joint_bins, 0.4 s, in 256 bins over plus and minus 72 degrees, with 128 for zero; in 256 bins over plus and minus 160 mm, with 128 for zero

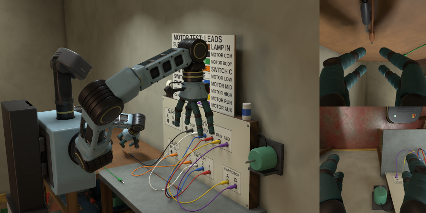R joints 18 136 4 93 -42 109 95, 320 -418 384, 0 0 -100, 0 100 0, 112, tips 19 -66 131, 19 66 131, -19 66 131, -19 -66 131. L joints 73 64 -81 91 37 -105 23, 494 526 69, 0 76 -65, -100 1 0, 22, tips 19 19 131, 19 -19 131, -19 -19 131, -19 19 131. Torso joints 623. Base. Camera -310 -1424 691, 45 87 -20, 89 -46 -3

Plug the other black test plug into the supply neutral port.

128 128 128 128 128 128 128 255 128 128 128 128 128 128 128 128 128 128 128 128 126 128 127 124 127 133 128 52 128 128 128 128 128 128 128 128 128 128 128 128 128 128 128 128
